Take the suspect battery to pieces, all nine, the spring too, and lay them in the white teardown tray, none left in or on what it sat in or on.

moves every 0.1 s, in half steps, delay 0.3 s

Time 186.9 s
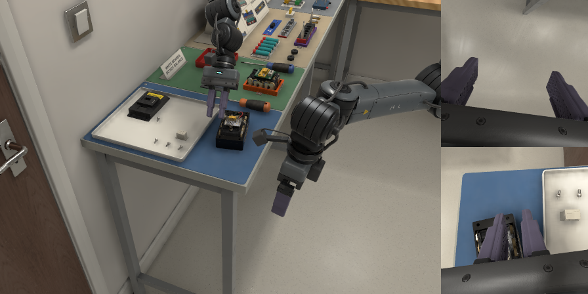C540 R503664476485576437403500523022e508570585 L535661401488599509548498588094e619619437

R507500499500498500500e495496496
R500500500
hold
R500502500
R499516497
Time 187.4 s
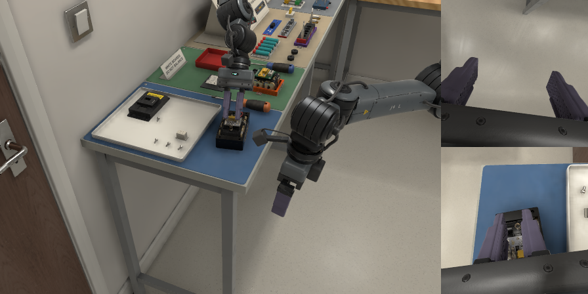C540 R507664475487576437402500521022e508571585 L535661401488599509548498588094e619619437

R499528493
R500530494
R500524496
R499514497
hold
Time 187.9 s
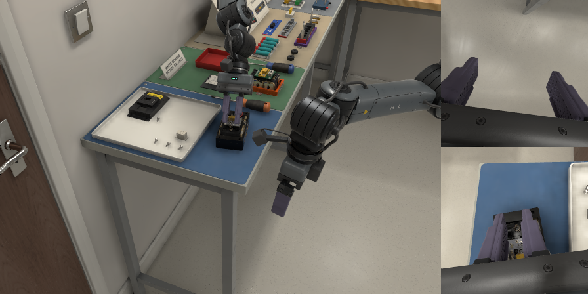C540 R507668474487576437402500520022e508574582 L535661401488599509548498588094e619619437

hold
R500500500500500500494
hold
hold
hold
R500500500500500500494
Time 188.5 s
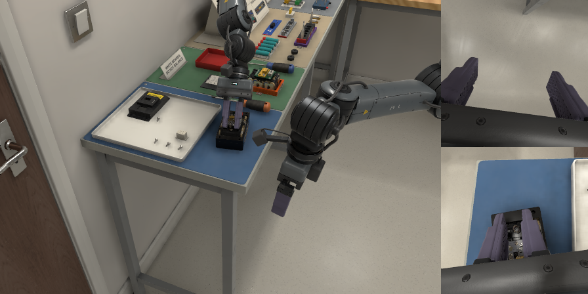C540 R507670474487576437402500521020e508575582 L535661401488599509548498588094e619619437

hold
R500500500500500500497
hold
R500500500500500500497
hold
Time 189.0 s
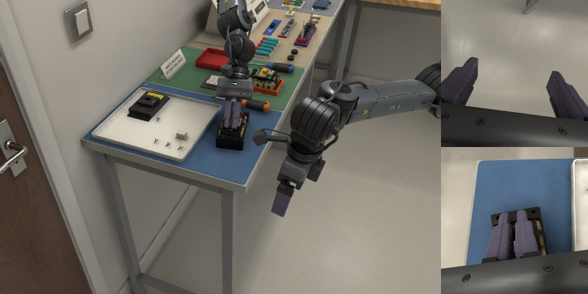C540 R507670474487576437402500521008e508575582 L535661401488599509548498588094e619619437

R500498500
R500486500
R500472500
R500468500
R499472502
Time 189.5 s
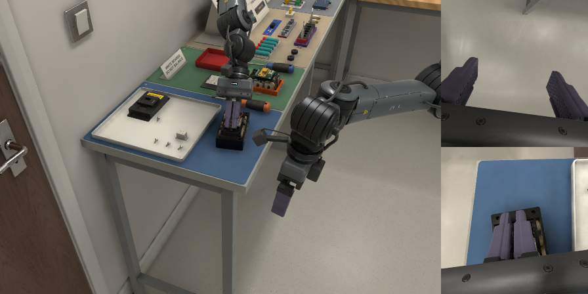C540 R507669474487576437402500521008e508574582 L535661401488599509548498588094e619619437

R500484500
hold
hold
R479490504500502500500
R454484511
